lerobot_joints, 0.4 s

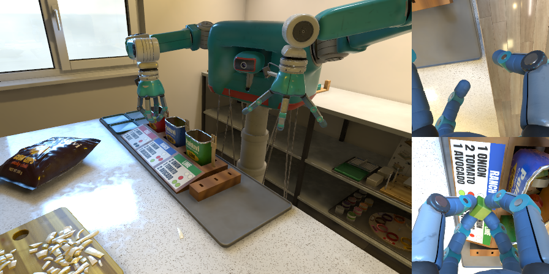R joints 77 35 -64 86 84 -91 -59, 492 -97 140, 1 7 -100, -57 82 5, 15, tips 0 -15 122, 16 0 122, 0 14 122, -14 0 123. L joints 102 81 -97 120 -73 74 -102, 391 300 209, 2 -4 -100, -92 -39 0, 40, tips 0 26 123, 95 0 110, 0 -26 123, -96 0 109. Torso joints 543. Base. Camera 976 567 449, -68 -60 -42, -67 74 2
{"right_j1.pos": 77.1, "right_j2.pos": 34.7, "right_j3.pos": -64.1, "right_j4.pos": 86.5, "right_j5.pos": 83.9, "right_j6.pos": -91.1, "right_j7.pos": -59.5, "right_grip.pos": 12, "right_thumb_x.pos": 0.0, "right_thumb_y.pos": -14.8, "right_thumb_z.pos": 122.3, "right_index_x.pos": 15.6, "right_index_y.pos": 0.0, "right_index_z.pos": 122.5, "right_middle_x.pos": 0.0, "right_middle_y.pos": 13.8, "right_middle_z.pos": 122.3, "right_ring_x.pos": -14.4, "right_ring_y.pos": 0.0, "right_ring_z.pos": 122.8, "left_j1.pos": 102.3, "left_j2.pos": 81.2, "left_j3.pos": -97.1, "left_j4.pos": 120.1, "left_j5.pos": -73.3, "left_j6.pos": 74.0, "left_j7.pos": -102.4, "left_grip.pos": 31, "left_thumb_x.pos": 0.0, "left_thumb_y.pos": 26.4, "left_thumb_z.pos": 123.0, "left_index_x.pos": 95.1, "left_index_y.pos": 0.0, "left_index_z.pos": 109.6, "left_middle_x.pos": 0.0, "left_middle_y.pos": -26.5, "left_middle_z.pos": 123.1, "left_ring_x.pos": -95.9, "left_ring_y.pos": 0.0, "left_ring_z.pos": 108.7, "t1.pos": 543.4, "forward.pos": 0.0, "left.pos": 0.0, "turn_left.pos": 0.0}

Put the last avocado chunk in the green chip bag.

{"right_j1.pos": 84.5, "right_j2.pos": 19.0, "right_j3.pos": -66.6, "right_j4.pos": 71.8, "right_j5.pos": 83.6, "right_j6.pos": -91.7, "right_j7.pos": -55.8, "right_grip.pos": 0, "right_thumb_x.pos": 0.0, "right_thumb_y.pos": -12.1, "right_thumb_z.pos": 120.7, "right_index_x.pos": 10.2, "right_index_y.pos": 0.0, "right_index_z.pos": 119.7, "right_middle_x.pos": 0.0, "right_middle_y.pos": 8.4, "right_middle_z.pos": 120.0, "right_ring_x.pos": -8.0, "right_ring_y.pos": 0.0, "right_ring_z.pos": 120.3, "left_j1.pos": 102.2, "left_j2.pos": 81.2, "left_j3.pos": -97.2, "left_j4.pos": 120.2, "left_j5.pos": -73.4, "left_j6.pos": 74.0, "left_j7.pos": -102.4, "left_grip.pos": 31, "left_thumb_x.pos": 0.0, "left_thumb_y.pos": 26.5, "left_thumb_z.pos": 123.0, "left_index_x.pos": 96.7, "left_index_y.pos": 0.0, "left_index_z.pos": 108.0, "left_middle_x.pos": 0.0, "left_middle_y.pos": -26.6, "left_middle_z.pos": 123.0, "left_ring_x.pos": -96.1, "left_ring_y.pos": 0.0, "left_ring_z.pos": 109.3, "t1.pos": 543.9, "forward.pos": 0.0, "left.pos": 0.0, "turn_left.pos": 0.0}
